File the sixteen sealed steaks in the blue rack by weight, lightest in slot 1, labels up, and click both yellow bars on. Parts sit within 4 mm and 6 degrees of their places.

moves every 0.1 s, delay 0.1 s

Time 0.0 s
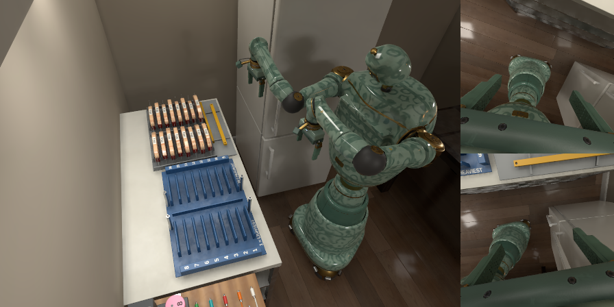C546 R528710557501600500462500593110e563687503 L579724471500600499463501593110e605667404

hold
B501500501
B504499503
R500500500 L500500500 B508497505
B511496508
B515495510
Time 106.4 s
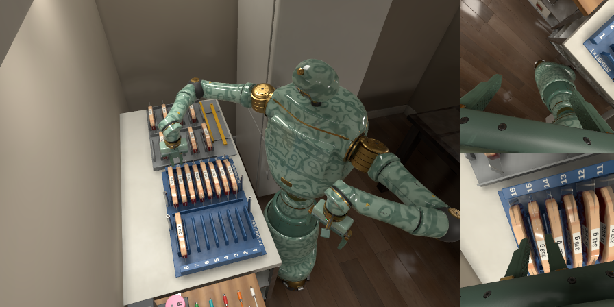C546 R440748472501600500597499526026e460695541 L576724373500600500429500570110e647680357

R494500554
R494500553
R494499552
R494499552
R495500552
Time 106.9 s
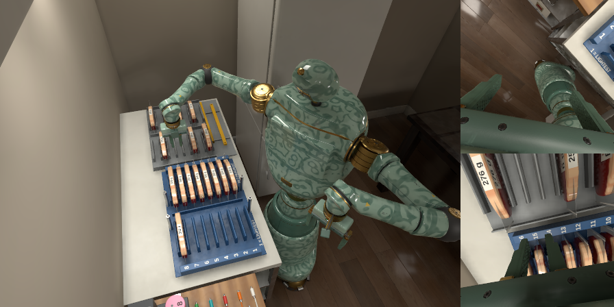C546 R435748502501600500597499526026e473690564 L576724373500600500429500570110e647680357

R494500553
R494499552500499500500
R494499552
R494500552
R494500553
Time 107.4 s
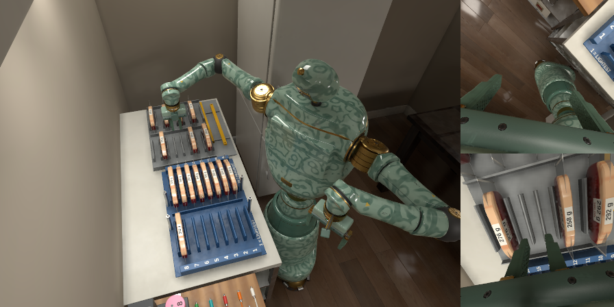C546 R431748531501600500596499527026e487685577 L576724373500600500429500570110e647680357

R494499553e517496510
R494499552e514498508
R494500552e511499506
R494500553
R494501552
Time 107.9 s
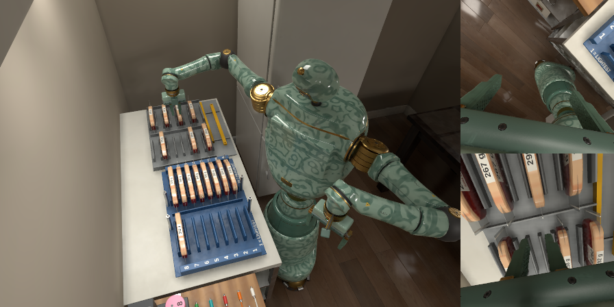C546 R427747560501600499596499527026e495683582 L576724373500600500429500570110e647680357

R494504552
R494510546
R495519538
R496522526
R498518512
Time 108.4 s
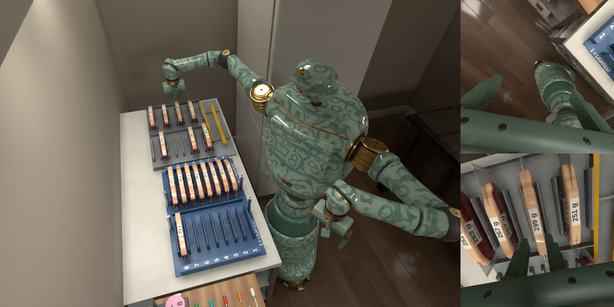C546 R424752587501600499596499527026e494683581 L576724373500600500429500570110e647680357

R500512503
hold
hold
hold
hold
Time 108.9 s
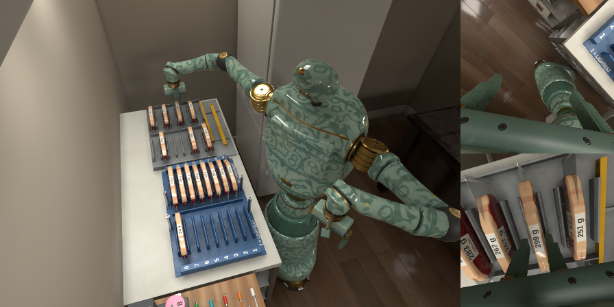C546 R423758590501600500596499527026e492685580 L576724373500600500429500570110e647680357

R500505500
R500511500e500508500
R499517499e498508498
R499520500501500500500e494507497
R500516500
